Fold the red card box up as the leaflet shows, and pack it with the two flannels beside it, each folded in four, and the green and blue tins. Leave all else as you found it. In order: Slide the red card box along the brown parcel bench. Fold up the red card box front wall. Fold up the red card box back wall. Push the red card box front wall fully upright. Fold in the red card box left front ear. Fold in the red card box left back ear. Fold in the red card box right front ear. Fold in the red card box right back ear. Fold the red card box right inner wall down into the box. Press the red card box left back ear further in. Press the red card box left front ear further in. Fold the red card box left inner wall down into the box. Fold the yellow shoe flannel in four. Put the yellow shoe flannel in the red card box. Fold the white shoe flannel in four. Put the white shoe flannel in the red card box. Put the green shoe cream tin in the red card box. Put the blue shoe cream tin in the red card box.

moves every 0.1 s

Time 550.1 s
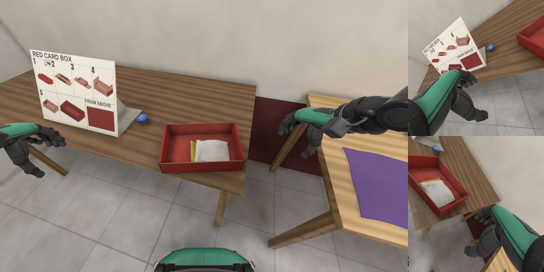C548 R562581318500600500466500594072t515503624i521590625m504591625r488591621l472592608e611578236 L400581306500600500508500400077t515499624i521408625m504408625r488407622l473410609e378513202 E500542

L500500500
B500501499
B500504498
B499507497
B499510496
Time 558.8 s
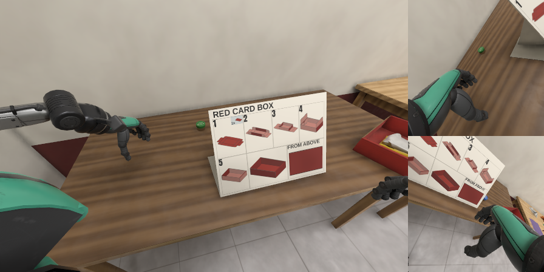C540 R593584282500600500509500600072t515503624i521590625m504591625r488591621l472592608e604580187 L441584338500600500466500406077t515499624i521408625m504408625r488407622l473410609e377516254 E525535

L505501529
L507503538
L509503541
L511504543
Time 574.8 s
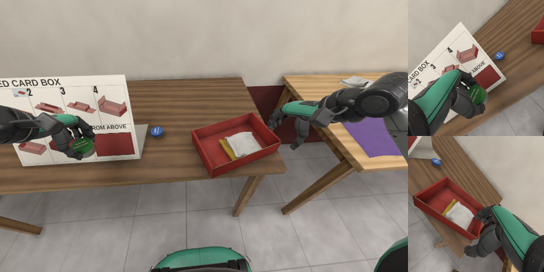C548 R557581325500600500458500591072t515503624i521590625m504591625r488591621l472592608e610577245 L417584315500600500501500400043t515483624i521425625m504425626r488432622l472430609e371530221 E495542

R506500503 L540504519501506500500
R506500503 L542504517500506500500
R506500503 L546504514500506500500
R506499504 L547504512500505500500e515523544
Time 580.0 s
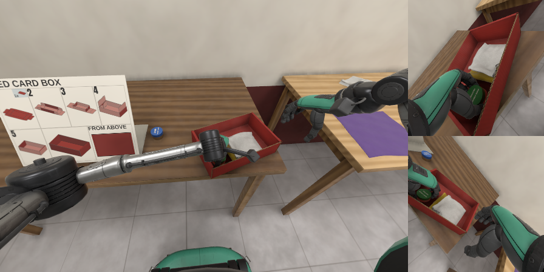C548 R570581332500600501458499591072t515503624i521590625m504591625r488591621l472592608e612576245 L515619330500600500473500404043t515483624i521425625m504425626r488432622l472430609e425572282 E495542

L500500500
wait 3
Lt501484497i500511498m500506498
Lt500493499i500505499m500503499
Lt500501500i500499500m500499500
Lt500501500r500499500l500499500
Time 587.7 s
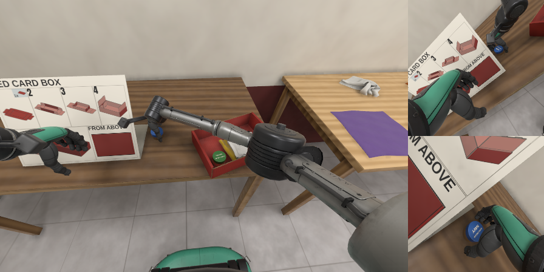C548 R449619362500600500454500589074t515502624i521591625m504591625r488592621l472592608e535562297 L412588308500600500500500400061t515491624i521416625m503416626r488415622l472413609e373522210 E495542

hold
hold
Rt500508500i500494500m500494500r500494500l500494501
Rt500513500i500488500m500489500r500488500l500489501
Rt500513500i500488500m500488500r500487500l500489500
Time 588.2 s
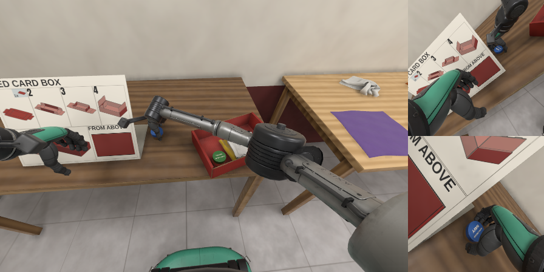C548 R449619362500600500454500589056t515512624i521582625m504583625r488583621l473582610e535562297 L412588308500600500500500400061t515491624i521416625m503416626r488415622l472413609e373522210 E495542

Rt500512500i500488500m500488500r500488500l500493499
Rt500501500i500499500m501500500r500495500
Rt500507499i500497499m500500499r500497500l500497500
Rt501515498i500493499m500498499
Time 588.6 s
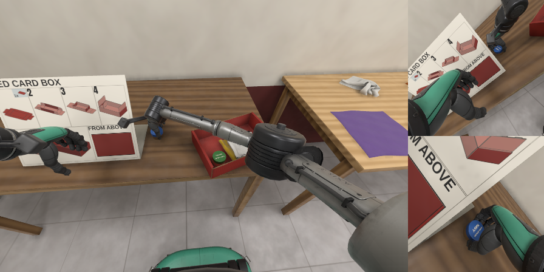C548 R449619362500600500454500589046t515518624i521578625m504578625r488575621l472577609e535562297 L412588308500600500500500400061t515491624i521416625m503416626r488415622l472413609e373522210 E495542

Rt501519497i500490499m500495499
Rt502516497i500489498
Rt502518496i499485498m500493499r500497500l500497500
hold
hold
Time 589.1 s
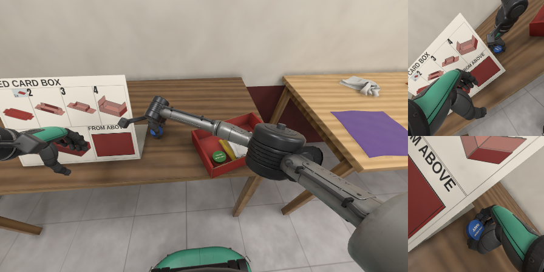C548 R449619362500600500454500589043t515519624i521578625m504577625r488572621l472574609e535562297 L412588308500600500500500400061t515491624i521416625m503416626r488415622l472413609e373522210 E495542

hold
hold
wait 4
R501490500e504493504
R503480499e509485509
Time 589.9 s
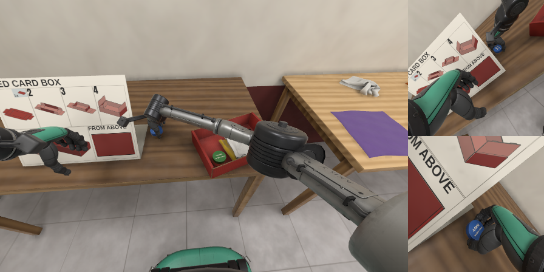C548 R450616361500600500454499589043t515519624i521578625m503576625r488572621l472573609e535561297 L412588308500600500500500400061t515491624i521416625m503416626r488415622l472413609e373522210 E495542

R506474499500501500500e512482510
R509475498500503500500e513486508
R516475496500506500500
R523476494500508500500
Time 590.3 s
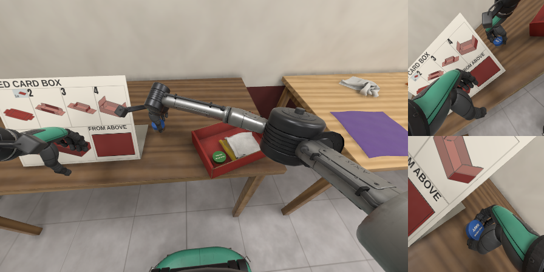C548 R454607361500600501458499591043t515519624i521578625m503576625r488572621l472573609e542556301 L412588308500600500500500400061t515491624i521416625m503416626r488415622l472413609e373522210 E495542

R529477493500509500500
R534481492499510500500
R536486491499512500500
R536490490499513500500e529498501
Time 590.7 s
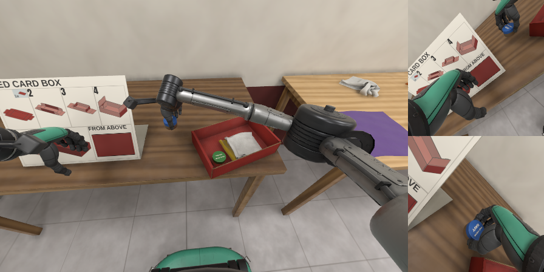C548 R469598357499600501475499597043t515519624i521578625m503576625r488572621l472573609e555555302 L412588308500600500500500400061t515491624i521416625m503416626r488415622l472413609e373522210 E495542

R536493490500513500500e529498499
R538494490500514500500e528500497
R538496489499514500500e527501495
R537497488499513499500
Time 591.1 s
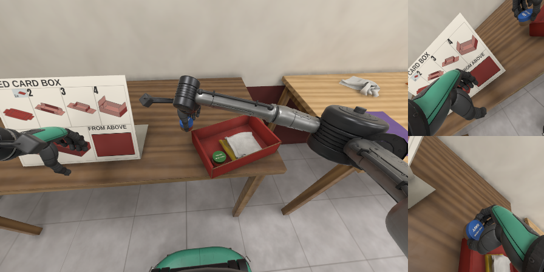C548 R485596352499600501495499600043t515519624i521578625m503576625r488572621l472573609e568554301 L412588308500600500500500400061t515491624i521416625m503416626r488415622l472413609e373522210 E495542

R535498489499512499500
R533501489499511500500
R530504489500509500500
R527505490500507500500
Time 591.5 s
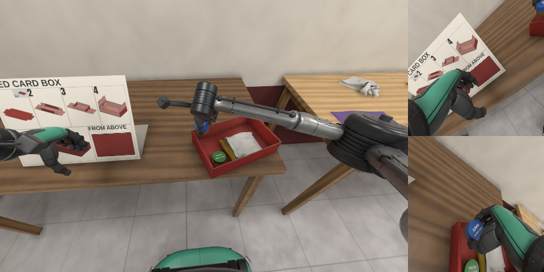C548 R499597347500600501510499600043t515519624i521578625m503576625r488572621l472573609e578556298 L412588308500600500500500400061t515491624i521416625m503416626r488415622l472413609e373522210 E495542

R524506490499506500500
R520506491499505499500
R512504495500503499500
Re503497500
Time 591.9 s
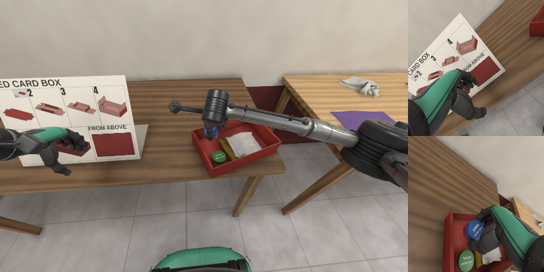C548 R506599345500600501516499599043t515519624i521578625m503576625r488572621l472573609e585557294 L412588308500600500500500400061t515491624i521416625m503416626r488415622l472413609e372522210 E495542

hold
hold
R501506499
R502513498
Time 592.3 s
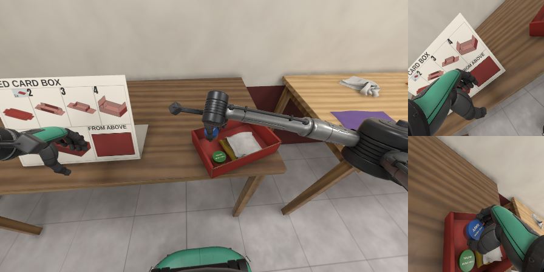C548 R506601344500600501516499599043t515519624i521578625m503576625r488572621l472573609e585557294 L412588308500600500500500400061t515491624i521416625m503416626r488415622l472413609e373522210 E495542

R502519497
R501521498
R501522499
R500522499
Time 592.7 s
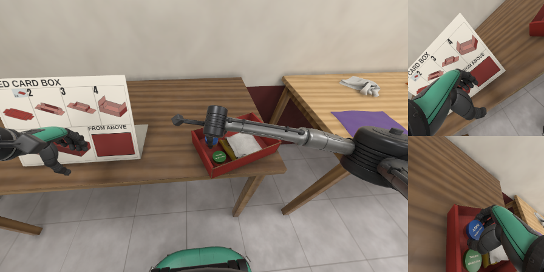C548 R507610344500600501516499599043t515519624i521578625m503576625r488572621l472573609e585560293 L412588308500600500500500400061t515491624i521416625m503416626r488415622l472413609e373522210 E495542

R500520500
R500516500
R500509500
R500503499
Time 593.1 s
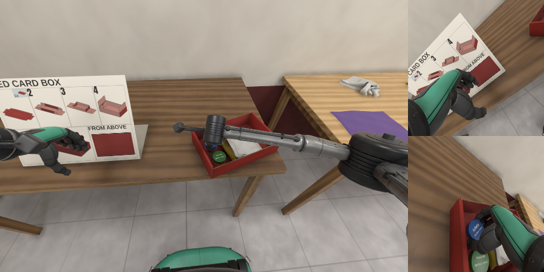C548 R507616344500600501516499599043t515519624i521578625m503576625r488572621l472573609e585563292 L412588308500600500500500400061t515491624i521416625m503416626r488415622l472413609e373522210 E495542

hold
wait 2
R500500500
R500502500
R500503500
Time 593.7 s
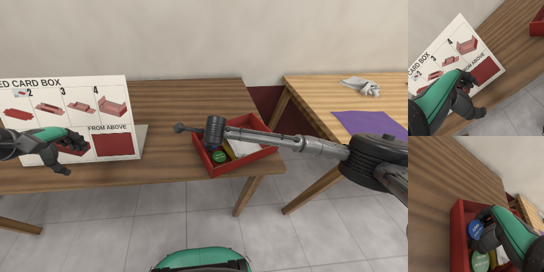C548 R507616344500600501516499599043t515519624i521578625m503576625r488572621l472573609e585563291 L412588308500600500500500400061t515491624i521416625m503416626r488415622l472413609e373522210 E495542

R500503500t500518496m501495499e500498501
R500502500
R500502500
hold
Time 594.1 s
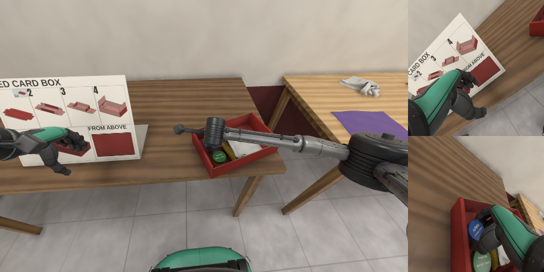C548 R507617344500600501516499599043t514519624i521577625m504577625r488572621l472573609e585563292 L412588308500600500500500400061t515491624i521416625m503416626r488415622l472413609e373522210 E495542

R500502500
R500502500
R500500500t503519497i500487498
hold
hold
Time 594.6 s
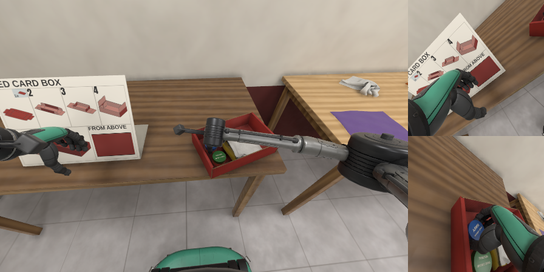C548 R507618344500600501516499599043t514519624i521577625m504577625r488572621l472573609e584563292 L412588308500600500500500400061t515491624i521416625m503416626r488415622l472413609e373522210 E495542

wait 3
Rt503518496
R500500499t501509498i499494499m500497499
Rt499500500i500501500m500501500
Rt500499500r500501500l500501500
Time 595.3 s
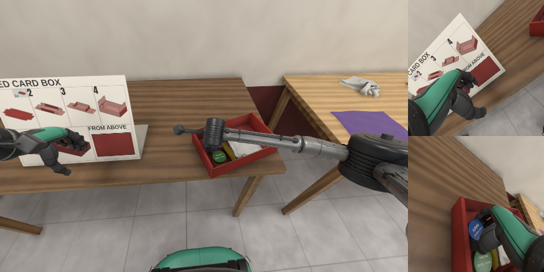C548 R507618344500600501516499599044t515518624i521578625m504577625r488572621l472573609e585563292 L412588308500600500500500400061t515491624i521416625m503416626r488415622l472413609e373522210 E495542

R501500500t500499500i500501500m500502500r500502500l500502500
Rt500498500i500502500m500502500r500503500l500503500
Rt500497500i500503500m500503500r500504500l500504500
Rt500492500i500506500m500506500r500510500l501509500
Rt500494500i500504500m500504500r500509500
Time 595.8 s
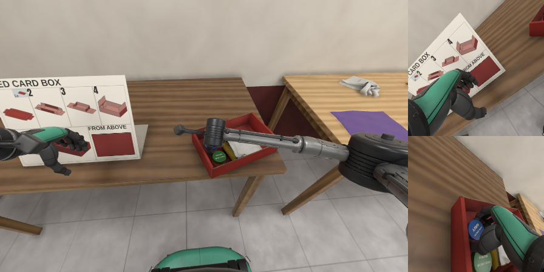C548 R507618344500600501516499599051t514515624i521581625m504581625r488576621l472578609e585563292 L412588308500600500500500400061t515491624i521416625m503416626r488415622l472413609e373522210 E495542

Ri500501500
Rl500503500
Rt501500500r500501500
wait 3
R500494500
